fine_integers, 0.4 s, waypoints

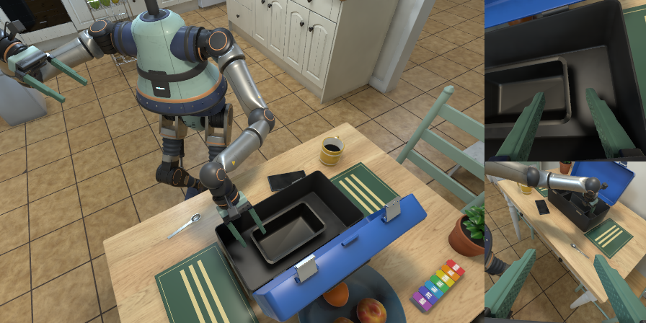R 406 -84 433, 4 81 -59, 100 2 9, 80. L 564 460 117, 22 49 -84, 70 -68 -21, 56. Camera 867 555 841, -60 -21 -77, -27 96 -6
40571,-8367,43320,-16277,-17311,-9162,8000,56435,46026,11700,-25082,-9824,-5632,5578

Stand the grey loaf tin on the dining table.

40566,-8371,43317,-16275,-17316,-9163,8000,57801,49243,5462,-25083,-9826,-5641,5578
